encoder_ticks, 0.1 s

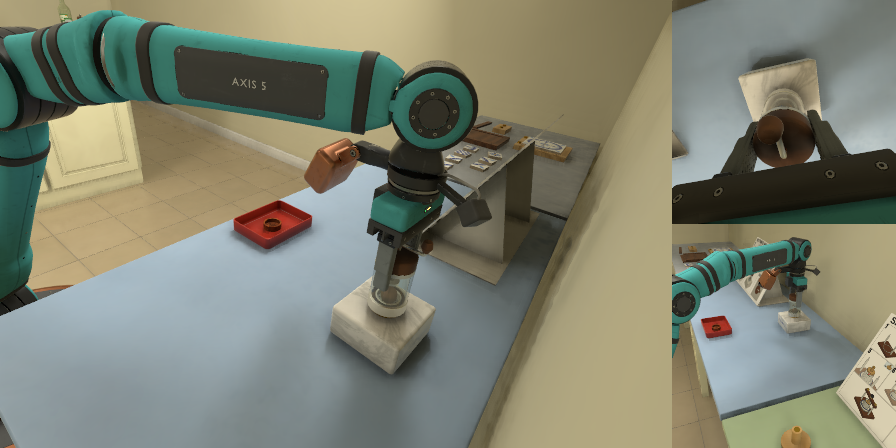R joints -40 24 66 0 90 -154, 694 538 124, 0 0 -100, 25 -97 0, 55. Camera 942 210 423, -65 56 -51, 60 79 10
1588,2316,2803,2046,3071,299,55

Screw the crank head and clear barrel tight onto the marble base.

1588,2316,2804,2047,3072,699,46
